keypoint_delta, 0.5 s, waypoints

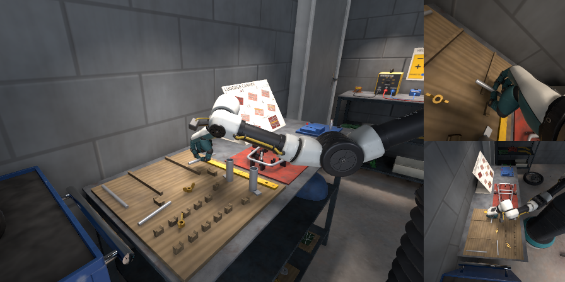R -44 332 679, 0 100 0, -65 -1 76, 0, tips 18 36 106, 19 56 108, 6 45 63, -10 43 56, -22 42 51. Base. Camera 393, -1 36 93, 100 2 0

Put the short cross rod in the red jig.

R496502496504499496498499503t501506497i501494497m500499500r500500500l500500500 B491490472
